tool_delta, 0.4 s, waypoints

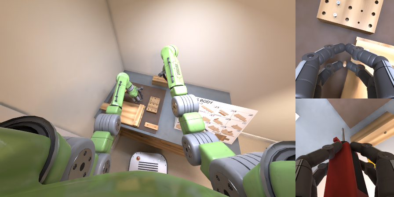R 168 564 560, 19 96 19, -60 -4 80, 11, tips 20 -11 144, 18 16 145, -18 25 146, -18 -22 145. L -66 698 454, 39 92 -1, -5 1 -100, 0, tips 18 7 146, 18 -6 146, -18 -10 147, -18 10 146. Base. Camera 793, 0 84 55, 100 0 0

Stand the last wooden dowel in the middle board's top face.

R499501499500500500489t498524486i502460474m502456476r502544474 L388549454510499476500t500498500i500502500m500505498r500496499 B500500500
